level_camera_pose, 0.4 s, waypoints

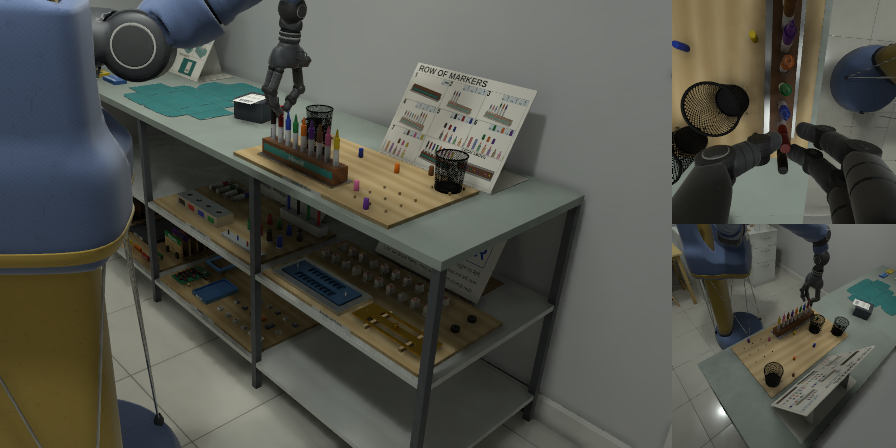R -128 491 1794, -8 100 -1, -74 -7 -67, 10, tips 0 -14 176, 15 24 178, -15 14 178. Base. Camera 1462, 2 43 90, 100 -4 0
R468623699492600499426493433010t500500500i500500500m500500500 B500500500

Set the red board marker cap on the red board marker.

R468623699493600499426494433011t500499500m500501500
